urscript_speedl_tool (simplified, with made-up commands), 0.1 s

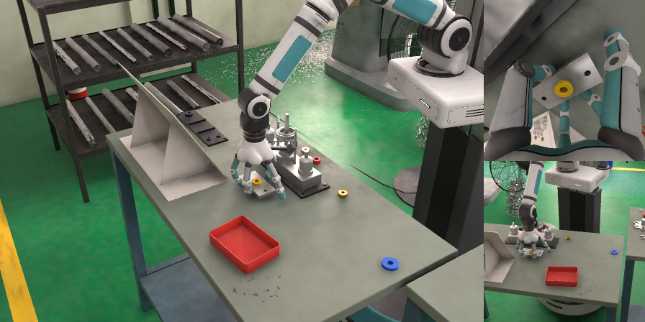R 14 835 1196, 0 100 0, -86 0 -50, 57, tips 0 -37 146, 91 -30 145, 21 30 146, -21 29 146, -89 -29 145. Base. Camera 857, -2 54 84, 100 3 0

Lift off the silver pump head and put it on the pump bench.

speedl(in_tool([-0.008, 0.000, 0.014, 0.00, 0.00, 0.00]), a=5)
rq_move(187)
set_thumb([0.000, -0.066, 0.033])
set_index([0.000, 0.000, 0.000])
set_middle([0.009, 0.059, 0.029])
set_ring([-0.004, 0.056, 0.029])
set_little([0.000, 0.000, 0.000])
set_base([0.000, 0.000, 0.00])
